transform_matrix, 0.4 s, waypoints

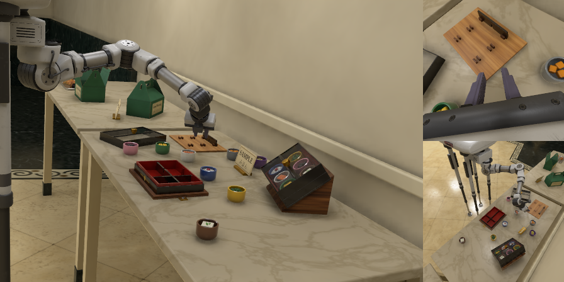R 835 -41 86, 40 58 -71, 82 -57 0, 30. Base. Camera -16 -1669 543, 47 85 -25, 88 -46 11
matrix: 0.405 0.822 0.401 0.835 0.585 -0.570 0.577 -0.041 0.703 0.001 -0.712 0.086; gripper: 0.030
base: 0.000 0.000 0.000

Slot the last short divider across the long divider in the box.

matrix: 0.149 0.978 0.144 0.921 0.695 -0.207 0.689 0.078 0.704 -0.002 -0.711 0.086
